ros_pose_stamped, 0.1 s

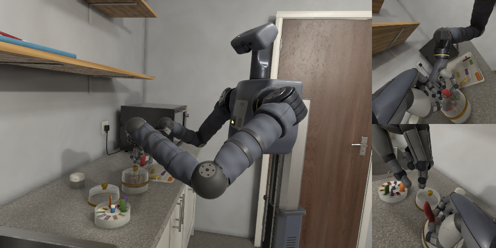R 493 -148 130, 3 34 -94, 99 10 7, 7, tips 18 30 107, 18 61 109, 7 44 65, -10 41 58, -22 41 53. L 497 -79 211, 0 -46 -89, 0 89 -46, 8, tips 15 -31 125, 15 -63 125, 6 -43 74, -10 -40 66, -21 -39 59. Base. Camera 491 898 463, -17 -98 -13, -98 17 5
right_pose: {position: {x: 0.4931, y: -0.1477, z: 0.1305}, orientation: {x: -0.656, y: -0.734, z: -0.140, w: 0.104}}
right_gripper: {position: 0.0071}
right_thumb: {thumb_x: 0.0179, thumb_y: 0.0305, thumb_z: 0.1071}
right_index: {index_x: 0.0179, index_y: 0.0607, index_z: 0.1088}
right_middle: {middle_x: 0.0067, middle_y: 0.0444, middle_z: 0.0654}
right_ring: {ring_x: -0.0098, ring_y: 0.0414, ring_z: 0.0583}
right_little: {little_x: -0.0219, little_y: 0.0410, little_z: 0.0526}
left_pose: {position: {x: 0.4968, y: -0.0792, z: 0.2114}, orientation: {x: 0.001, y: -0.971, z: 0.239, w: 0.000}}
left_gripper: {position: 0.0076}
left_thumb: {thumb_x: 0.0149, thumb_y: -0.0307, thumb_z: 0.1247}
left_index: {index_x: 0.0151, index_y: -0.0634, index_z: 0.1255}
left_middle: {middle_x: 0.0059, middle_y: -0.0433, middle_z: 0.0742}
left_ring: {ring_x: -0.0100, ring_y: -0.0401, ring_z: 0.0662}
left_little: {little_x: -0.0211, little_y: -0.0389, little_z: 0.0595}
base: {forward: 0.0000, left: 0.0000, turn_left: 0.000}

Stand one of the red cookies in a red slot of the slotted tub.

right_pose: {position: {x: 0.4931, y: -0.1236, z: 0.1266}, orientation: {x: -0.692, y: -0.695, z: -0.142, w: 0.136}}
right_gripper: {position: 0.0000}
right_thumb: {thumb_x: 0.0183, thumb_y: 0.0335, thumb_z: 0.1053}
right_index: {index_x: 0.0189, index_y: 0.0551, index_z: 0.1059}
right_middle: {middle_x: 0.0067, middle_y: 0.0446, middle_z: 0.0660}
right_ring: {ring_x: -0.0099, ring_y: 0.0408, ring_z: 0.0590}
right_little: {little_x: -0.0213, little_y: 0.0402, little_z: 0.0531}
left_pose: {position: {x: 0.4924, y: -0.0909, z: 0.2165}, orientation: {x: -0.003, y: -0.968, z: 0.250, w: -0.001}}
left_thumb: {thumb_x: 0.0149, thumb_y: -0.0306, thumb_z: 0.1248}
left_index: {index_x: 0.0149, index_y: -0.0636, index_z: 0.1255}
left_middle: {middle_x: 0.0058, middle_y: -0.0433, middle_z: 0.0743}
left_ring: {ring_x: -0.0101, ring_y: -0.0402, ring_z: 0.0656}
left_little: {little_x: -0.0208, little_y: -0.0388, little_z: 0.0595}
base: {forward: 0.0001, left: 0.0000, turn_left: 0.000}
